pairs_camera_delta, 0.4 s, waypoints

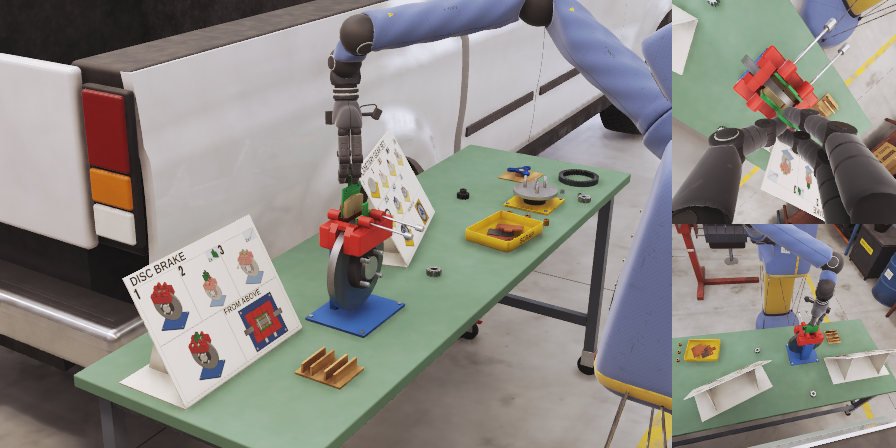R 28 -115 2283, 3 98 20, 16 20 -97, 0, tips 0 -7 175, 15 7 178, -15 1 176. Base. Camera 1125, 0 -92 -38

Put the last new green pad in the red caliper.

position x=-5 y=-1 z=+4 rotation rx=-0.1 ry=+0.7 rz=-0.5 grip=+1 thumb thumb_x=+0 thumb_y=+21 thumb_z=-11 index index_x=+0 index_y=-23 index_z=-13 middle middle_x=+0 middle_y=-15 middle_z=-8 | base forward=+0 left=+0 turn_left=+0.0
